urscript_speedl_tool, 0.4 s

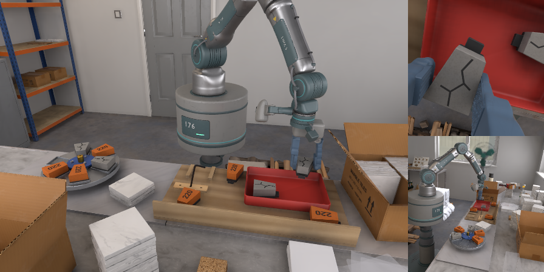R 285 459 771, 0 100 0, -98 0 21, 51. Base. Camera 1353, 0 42 91, 100 1 0

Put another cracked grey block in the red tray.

speedl(in_tool([0.000, -0.006, 0.019, 0.00, 0.00, 0.00]), a=5)
rq_move(138)
set_base([0.000, 0.000, 0.000])
